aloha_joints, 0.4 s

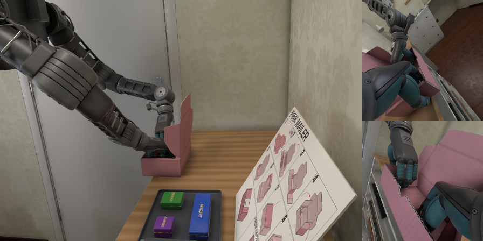R joints 60 26 -118 94 -14 -47 111, 460 2 834, 20 18 -96, 89 38 26, 0, tips 21 44 80, 17 49 125, 6 44 75, -10 40 66. L joints 21 33 -44 86 74 -64 -83, 454 129 845, 15 -4 -99, 22 98 0, 37, tips 14 -22 124, 21 -74 125, 4 -74 125, -13 -71 122. Torso joints 659. Base. Camera 535 -976 1283, -1 96 -28, 100 -1 -7
[0.368, 0.575, -0.764, 1.497, 1.294, -1.114, -1.457, 0.39, 0.014, -0.022, 0.124, 0.021, -0.074, 0.125, 0.004, -0.074, 0.125, -0.013, -0.071, 0.122, 1.047, 0.445, -2.064, 1.642, -0.250, -0.823, 1.935, 0.00, 0.021, 0.044, 0.080, 0.017, 0.049, 0.125, 0.006, 0.044, 0.075, -0.010, 0.040, 0.066, 0.659, 0.000, 0.000, 0.000]

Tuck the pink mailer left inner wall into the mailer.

[0.388, 0.563, -0.775, 1.456, 1.300, -1.143, -1.473, 0.15, 0.014, -0.033, 0.122, 0.021, -0.066, 0.124, 0.004, -0.069, 0.124, -0.013, -0.068, 0.122, 1.035, 0.433, -2.068, 1.616, -0.245, -0.815, 1.937, 0.00, 0.022, 0.045, 0.081, 0.015, 0.063, 0.127, 0.006, 0.044, 0.075, -0.010, 0.040, 0.066, 0.658, 0.000, 0.000, 0.000]
